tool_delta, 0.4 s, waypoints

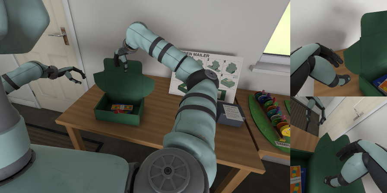R -103 282 624, -3 100 9, -68 -8 73, 51, tips 13 9 104, 18 74 105, 4 71 105. L -324 373 658, 69 72 5, -22 27 -94, 29, tips 13 -20 104, 18 -60 105, 4 -62 105. Base. Camera 1323, 2 58 81, 100 -3 0

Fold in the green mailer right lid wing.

R478511465496496534487t500507500i500493500m500496500 L508473500513522478503t500503500i500499500m500501500 B500500500
